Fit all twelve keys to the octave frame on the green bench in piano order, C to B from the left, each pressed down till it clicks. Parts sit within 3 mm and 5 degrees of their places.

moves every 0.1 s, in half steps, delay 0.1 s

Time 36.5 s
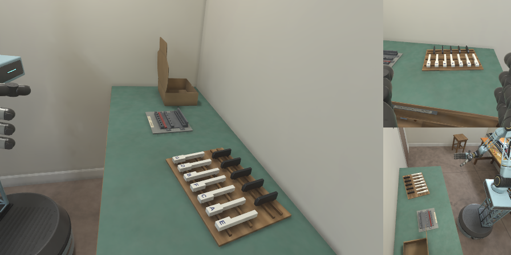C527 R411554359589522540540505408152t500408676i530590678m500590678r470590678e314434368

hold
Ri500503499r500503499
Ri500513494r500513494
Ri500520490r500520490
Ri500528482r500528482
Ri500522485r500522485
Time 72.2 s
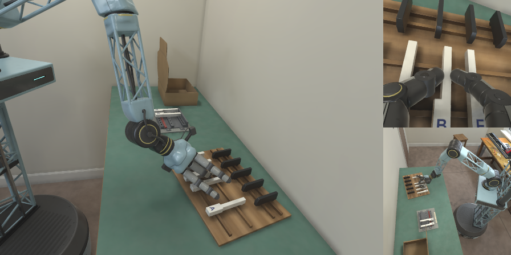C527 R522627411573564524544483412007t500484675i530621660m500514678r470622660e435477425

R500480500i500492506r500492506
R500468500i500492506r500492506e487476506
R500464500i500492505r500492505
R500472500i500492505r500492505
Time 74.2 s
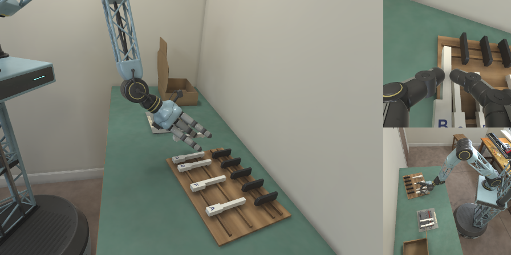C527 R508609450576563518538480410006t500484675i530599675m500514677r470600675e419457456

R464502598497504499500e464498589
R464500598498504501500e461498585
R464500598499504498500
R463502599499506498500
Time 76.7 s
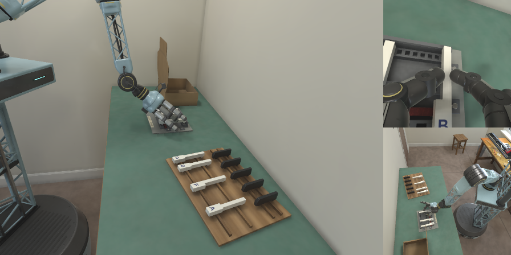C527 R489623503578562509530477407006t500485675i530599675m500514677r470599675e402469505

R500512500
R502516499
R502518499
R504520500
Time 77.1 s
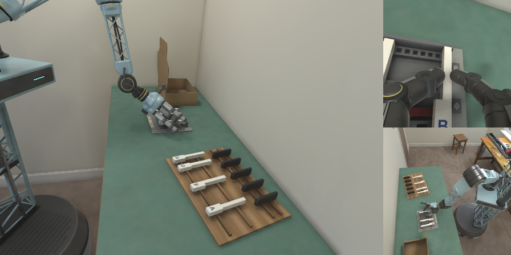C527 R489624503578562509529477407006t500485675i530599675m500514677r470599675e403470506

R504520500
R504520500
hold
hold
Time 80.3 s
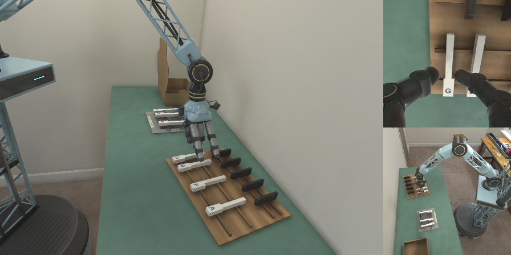C527 R511616437502600497544497410021t500476676i530623658m500521678r470622659e428465435

hold
hold
hold
R501514497
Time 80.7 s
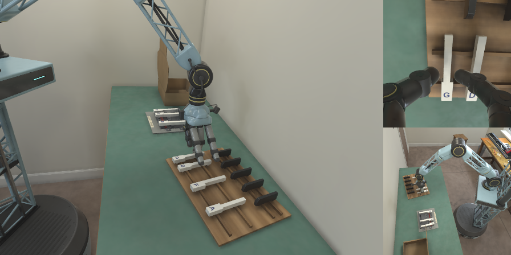C527 R511618437502600497544497410021t500476676i530623658m500521678r470622659e429466435

R501528494
R500536496
R499530498
R500516500
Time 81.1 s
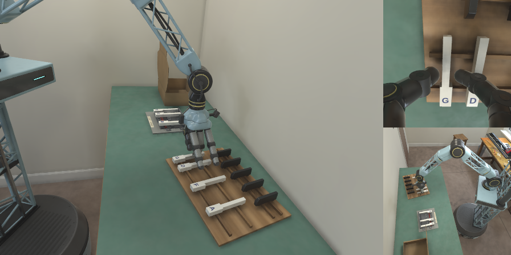C527 R512623436502600497544496410021t500476676i530623658m500521678r470622659e431469435

hold
hold
Rt500501500m500499500r500502498
Rt500505500m500496500
hold
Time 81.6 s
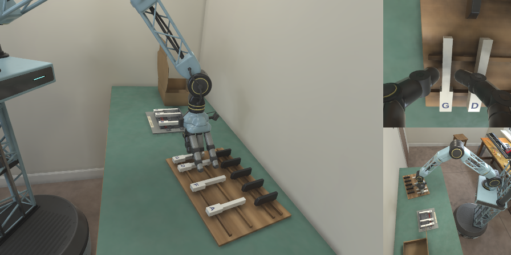C527 R512625436502600497544496410021t500477676i530623658m500521678r470622660e432471435

Rt500505500m500496500r500503497
Rt500505500m500496500
Rt500505500m500496500
Rt500505500m500496500
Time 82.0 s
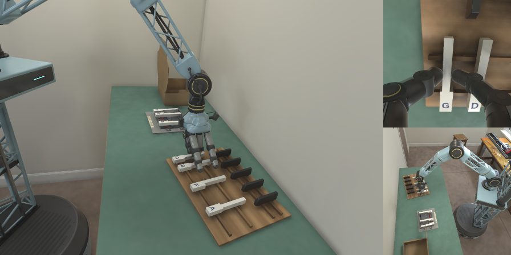C527 R512625436502600497544496410010t500482676i530623658m500516678r470621661e432471435

Rt500501500m500499500
Rt500506497i500499500m500490496r500502498
Rt500513494i500496503m500479490r500499501
R500498500t500517492i500493506m500473487r500495504
R500484500t500512494i500494505m500480491r500494505
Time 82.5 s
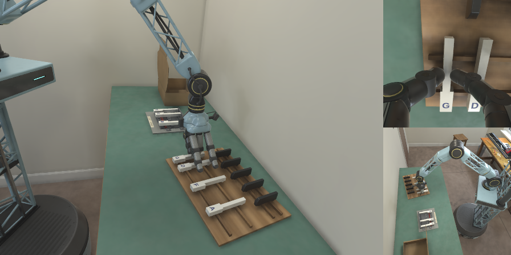C527 R512625436502600497544496410006t500485676i530621660m500514678r470620661e432471435

R500470500t500510496m500487495
R498468501t500506498
R500468500t500507498m500491497
R500480500t500499502i500511491m500503503r500511491
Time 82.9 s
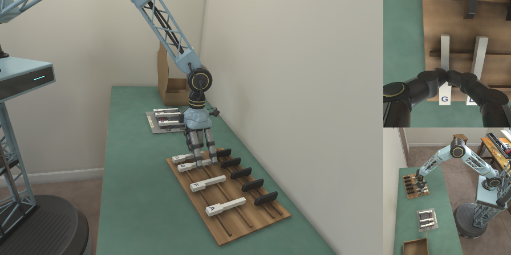C527 R512621436502600497544496410000t500488674i530614666m500507675r470614666e430467435

Rt500501502m500501503
R500500500t500502501m500499502
Rt500503499m500496499r500504496
Rt500511495i500499501m500484492r500499501
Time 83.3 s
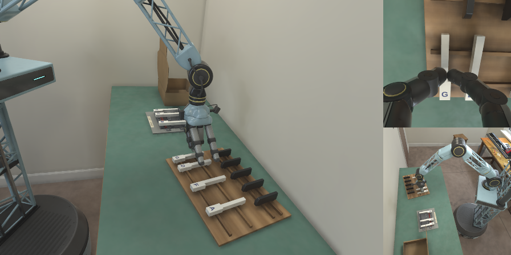C527 R512618436502600497544496410000t500488676i530622659m500509678r470622659e429466436

Rt500512495i500491507m500483492r500492507
Rt500506498i500490508m500493497r500489509
R500496500t500502499m500497499r500491507
R500482500t500497500i500500501m500502500r500498501
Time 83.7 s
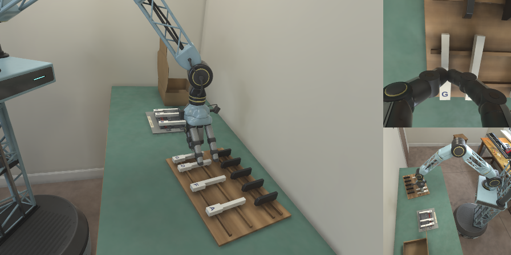C527 R512618436502600497544496410000t500489676i530615665m500508678r470614666e429466435

R500466500t500490500i500507494m500510500r500507494
R497460499t500487500i500509493m500514500r500512490
R497468499t500488500i500505495r500511491
R500482500t500493500i500505496
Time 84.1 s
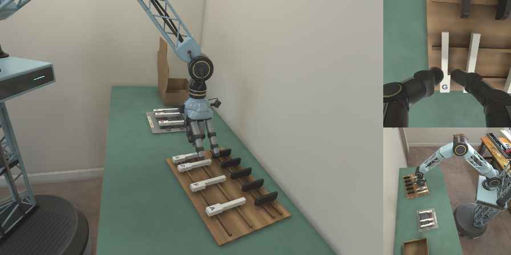C527 R511611436502600497544496410014t500480676i530618663m500518678r470620661e426462435

Ri500505496
hold
Ri500505496m500499500
hold
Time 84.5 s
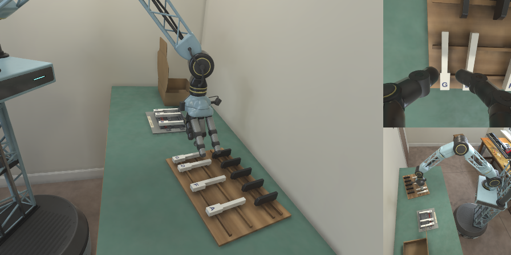C527 R512610437502600497544496410023t500476676i530622660m500523678r470624657e425461435

Rm500499500
Rt500496502m500504502
Rt500479507m500522506
Rt500458507m500543505
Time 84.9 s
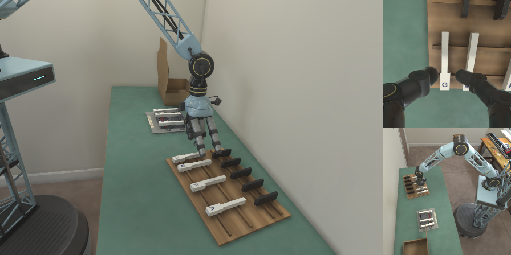C527 R512610437502600497544496410026t500474677i530624657m500524679r470624657e425461436

Rt500442500m500559499
Rt500447494m500549495
Rm500530494
Rt500483494
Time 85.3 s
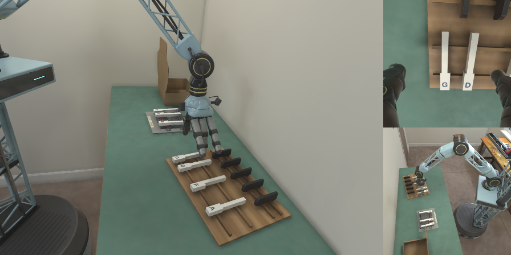C527 R512610437502600497544496410142t500418680i530624657m500584681r470624657e425461436

hold
hold
Rt500502499m500497499
Rt500506500m500493500
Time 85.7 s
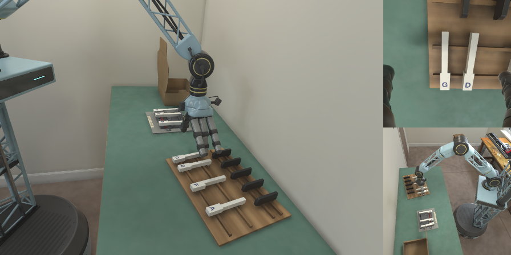C527 R512610437502600497544496410152t500409676i530624657m500590678r470624657e425461435

R500500500t500509500m500490500
Rt500510500m500490500
R500500500503498501500t500510500m500490500
R501500502t500508500m500490500
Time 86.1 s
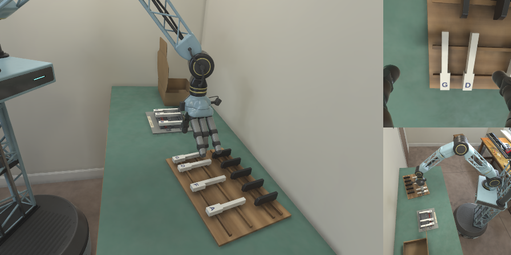C527 R512610437502600497544497410136t500419676i530624657m500578679r470624657e425461436

R502500499501500502500t500507500m500489500
Rt500506500m500489500
Rt500506499m500489499
R503498501503498501500t500507499m500489499
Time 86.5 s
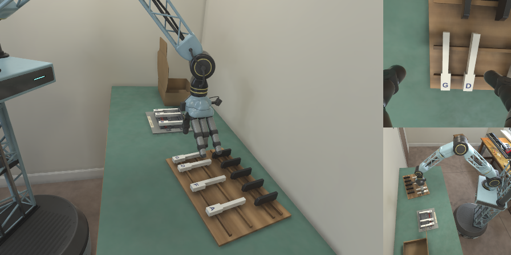C527 R512610437501600498545498411115t500427677i530624657m500565678r470624657e426462434

Rt500508500m500489500
Rt500508500m500489500
R498502501t500509500m500489499
R498502501503500501500t500509500m500488493
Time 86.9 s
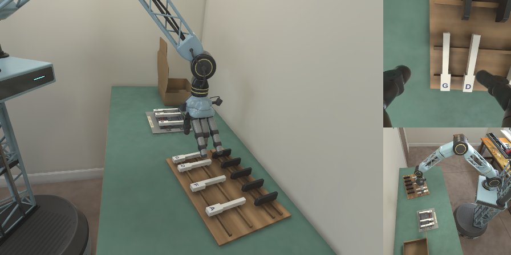C527 R512610437501600499545499411094t500435676i530624657m500552678r470624657e426462434

R500504500t500509500m500488488
R502506499t500509500m500489485
R500508500t500509500m500490489
R500508500t500509498m500490494
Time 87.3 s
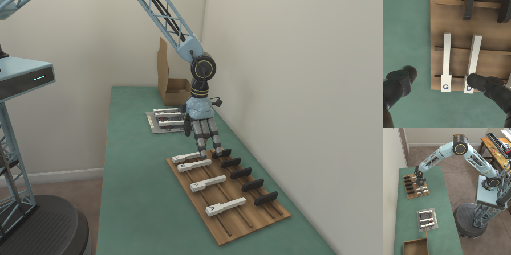C527 R512611437500600500546500411068t500445676i530624657m500536664r470624657e426463433

R500508500t500510493m500490498
R500508500t500511488m500494499
R500510500t500511484m500494499
R500510500t500511487m500495499
